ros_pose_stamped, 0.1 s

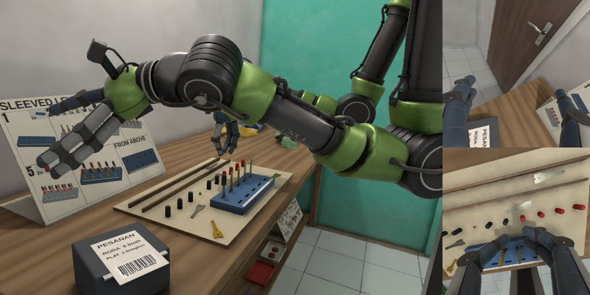R 509 -52 113, 0 1 -100, -12 -99 -1, 20, tips 0 -19 146, 12 18 146, -12 18 146. L 509 474 261, 65 57 -50, 75 -58 32, 126, tips 0 75 145, 12 -74 147, -12 -74 147. Base. Camera 109 739 364, 44 -86 -27, -88 -47 4
right_pose: {position: {x: 0.5090, y: -0.0522, z: 0.1127}, orientation: {x: -0.998, y: 0.059, z: 0.002, w: 0.004}}
right_gripper: {position: 0.0201}
right_thumb: {thumb_x: 0.0000, thumb_y: -0.0190, thumb_z: 0.1456}
right_index: {index_x: 0.0115, index_y: 0.0181, index_z: 0.1462}
right_middle: {middle_x: -0.0115, middle_y: 0.0182, middle_z: 0.1465}
left_pose: {position: {x: 0.5095, y: 0.4740, z: 0.2608}, orientation: {x: -0.740, y: -0.451, z: -0.492, w: 0.082}}
left_gripper: {position: 0.1261}
left_thumb: {thumb_x: 0.0000, thumb_y: 0.0752, thumb_z: 0.1454}
left_index: {index_x: 0.0115, index_y: -0.0740, index_z: 0.1466}
left_middle: {middle_x: -0.0115, middle_y: -0.0741, middle_z: 0.1465}
base: {forward: 0.0000, left: 0.0000, turn_left: 0.000}

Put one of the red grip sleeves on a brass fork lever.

right_pose: {position: {x: 0.5160, y: -0.0675, z: 0.0828}, orientation: {x: -0.998, y: 0.069, z: 0.000, w: 0.001}}
right_gripper: {position: 0.0198}
right_thumb: {thumb_x: 0.0000, thumb_y: -0.0188, thumb_z: 0.1455}
right_index: {index_x: 0.0115, index_y: 0.0180, index_z: 0.1463}
right_middle: {middle_x: -0.0115, middle_y: 0.0181, middle_z: 0.1465}
left_pose: {position: {x: 0.5095, y: 0.4744, z: 0.2604}, orientation: {x: -0.740, y: -0.451, z: -0.492, w: 0.082}}
left_index: {index_x: 0.0115, index_y: -0.0741, index_z: 0.1465}
base: {forward: 0.0001, left: -0.0001, turn_left: 0.000}
